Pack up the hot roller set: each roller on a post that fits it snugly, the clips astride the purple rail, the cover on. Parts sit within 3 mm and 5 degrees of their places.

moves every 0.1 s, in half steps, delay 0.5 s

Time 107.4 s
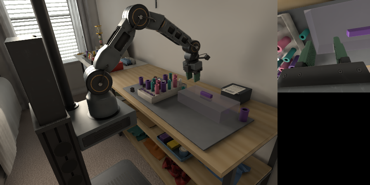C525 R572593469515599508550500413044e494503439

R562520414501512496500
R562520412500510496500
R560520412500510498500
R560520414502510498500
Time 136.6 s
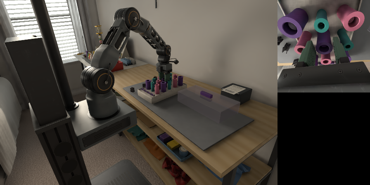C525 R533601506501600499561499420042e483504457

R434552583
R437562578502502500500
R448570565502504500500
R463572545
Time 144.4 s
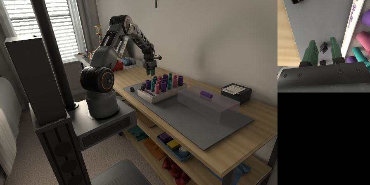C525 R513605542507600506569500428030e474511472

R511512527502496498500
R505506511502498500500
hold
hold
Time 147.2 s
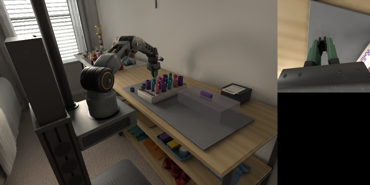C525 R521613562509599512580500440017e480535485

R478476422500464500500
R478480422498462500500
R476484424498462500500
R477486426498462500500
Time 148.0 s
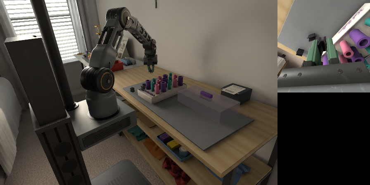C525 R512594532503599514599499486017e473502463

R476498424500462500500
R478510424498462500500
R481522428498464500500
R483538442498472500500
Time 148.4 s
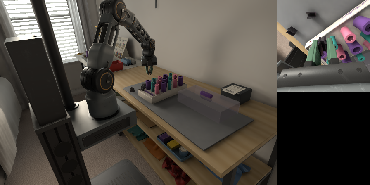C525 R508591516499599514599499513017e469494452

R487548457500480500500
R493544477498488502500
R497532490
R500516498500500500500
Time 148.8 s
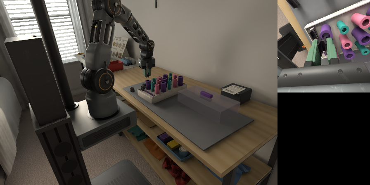C525 R503591500495599513592499539017e464489442

hold
hold
hold
R500506500
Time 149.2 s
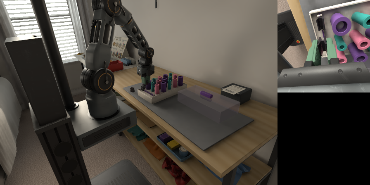C525 R500600491493599512585500553017e465489442

R498516502502502500500
R498530502
R500538500
R500538500
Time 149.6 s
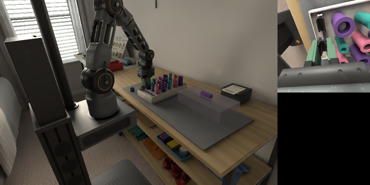C525 R500602491493599512585500553017e466490443

R500532500
R500522500
R500512500
R500506500
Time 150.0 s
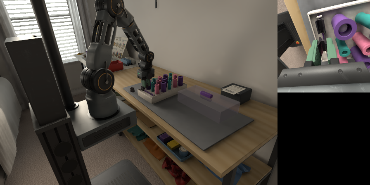C525 R500605491493599512585499553017e468491444

hold
hold
R500502500500500500510
R500502500500500500507
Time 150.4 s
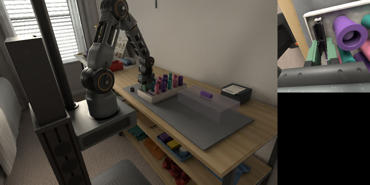C525 R500612491493599512585499553017e471493448

hold
hold
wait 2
R500484500
R500456500
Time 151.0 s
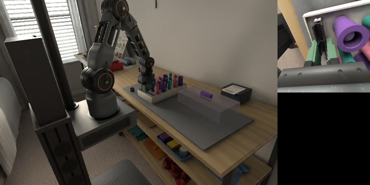C525 R500612491493599513585499553018e472494449

R500424500
R500400500
R486418518498494498500
R460470547494484497500
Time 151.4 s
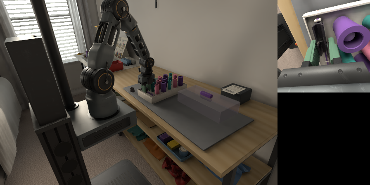C525 R500613491493599513585499553024e472494449

R440522570489478495506
R433552575489476493500
R436562570491476493500
R440566568493476495500
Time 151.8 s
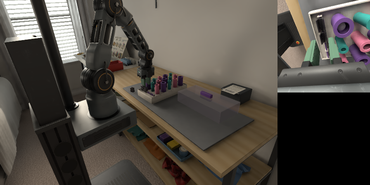C525 R500599491493599513585499553024e465489441

R447562559493480495500
R459554545495484495500
R473540530498490496500
R488524514
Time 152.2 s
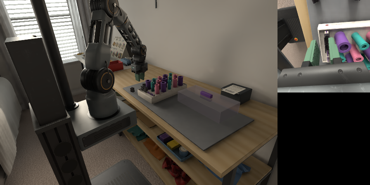C525 R490599503496600506577500564027e462490447

R497512504
hold
hold
hold
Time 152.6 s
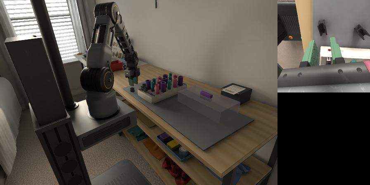C525 R478611515500600500567500574030e461498462

R500506498500498502500
R498516498
R498532500
R500540500500500500483
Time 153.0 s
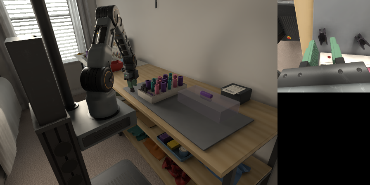C525 R477615517500600500566500575030e461500466

R500530500
R500514500
R500502500
hold
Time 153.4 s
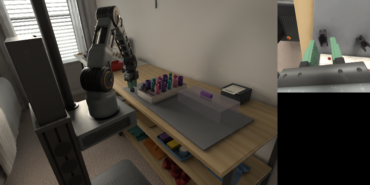C525 R477617517499600500565501576030e461501466

hold
hold
hold
R500500500500500500495
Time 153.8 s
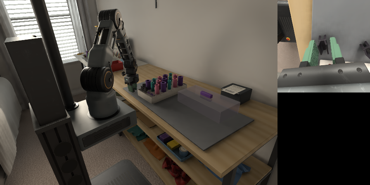C525 R477623517499600500565501576027e462504470

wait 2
R502474498
R505446493500502500500
R517424478500506500500
R532420462500508500500
R546430446500512500500
R556448431500518500500
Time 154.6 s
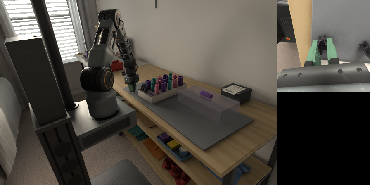C525 R477622517499600500565500576017e462504470

R565470421498520500500
R568484417498520498500
R566492419498520498500
R563496424500520498500
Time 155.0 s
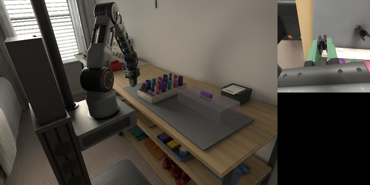C525 R480609513500600501568500574017e461496459

R552502435500516500500
R540508451500512500500
R523512473
R511512489
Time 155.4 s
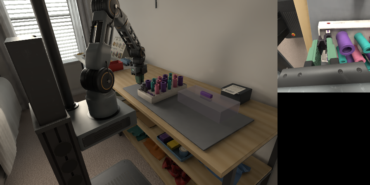C525 R493601497499600501577500564017e463490447

hold
hold
hold
R498506502498504500500
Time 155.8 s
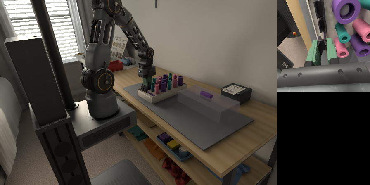C525 R504601484500600501584500555017e466489441

R498514502498506500500
R498528502
R500536500
R500538500
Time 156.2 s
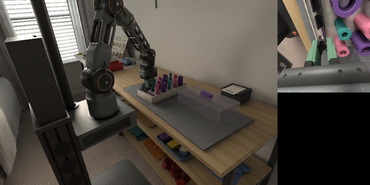C525 R506602483500600501584500554017e467489441

R500532500
R500522500
R500512500
R500506500
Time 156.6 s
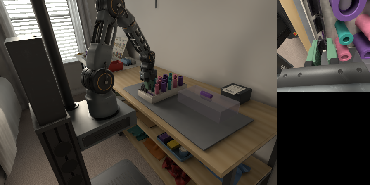C525 R505606483500600500586500552017e468491443

hold
hold
R500502500500500500510
R500502500500500500507
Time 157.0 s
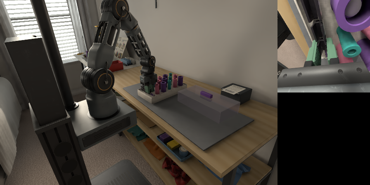C525 R505612483500600500586500552017e472493447

hold
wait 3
R500484500
R500460500
R500432500
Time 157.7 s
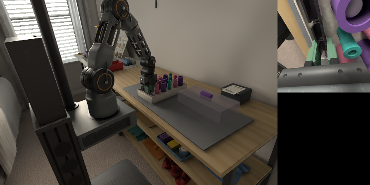C525 R505613483500600500586500552017e472493448

R502410500
R500416514500492500500
R497444539500478502500
R495474557498466502506
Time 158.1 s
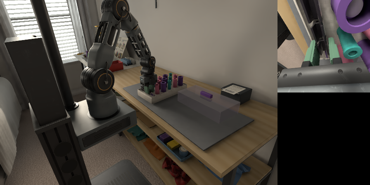C525 R505612483500600500586500552024e472493447

R494492563498464500500
R494500561500464500500
R494506561502464500500
R494508563502462500500
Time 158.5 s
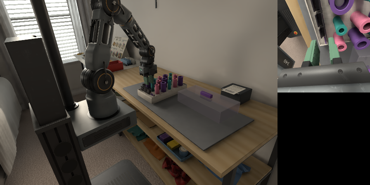C525 R505596484500600500585500553024e464488439

R494508563500462500500
R494510561500464500500
R494514561502464502500
R494518561502464502500
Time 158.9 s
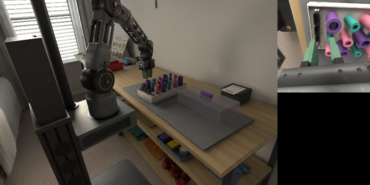C525 R504592496500600499569501572030e464490444

R494524561500464500500
R494536561500464500500
R494548561502464500500
R494558551502470500500
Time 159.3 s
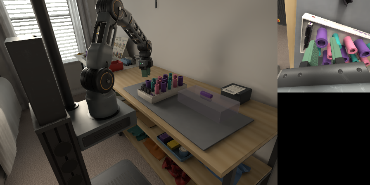C525 R502594509500600499547501588030e466494452

R495564537502478500500
R499558520502488500500
R501542508
R500524502500498500500
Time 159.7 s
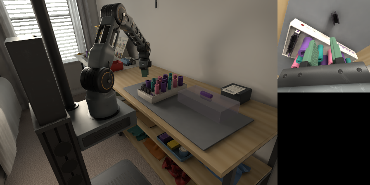C525 R501599522499600499522501598030e469500462

hold
hold
R500500500
hold
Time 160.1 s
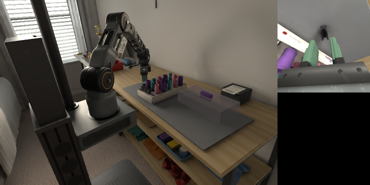C525 R500612530500600500505500600030e471509471

R500504500
R498510500502500500500
R498524500
R498542500
R500544500500502500483
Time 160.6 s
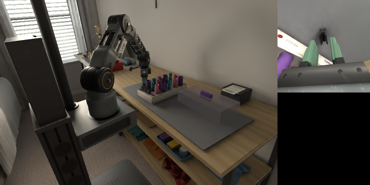C525 R500615531500600500504500600030e472510473

R500528500
R500510500
hold
hold
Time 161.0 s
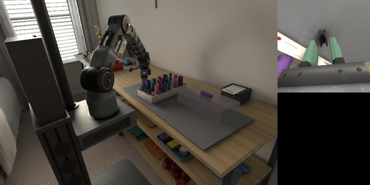C525 R499617531500600500504500600030e472511474

hold
hold
R500500500500500500495
hold
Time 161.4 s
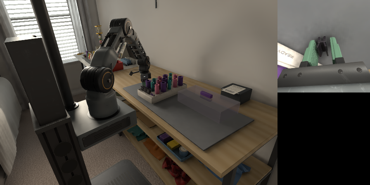C525 R499624531500600500505500600026e473515476

hold
R502474498
R501446492500502500500
R503418479500510500500
R506410465500518500500
R512414448500526500500
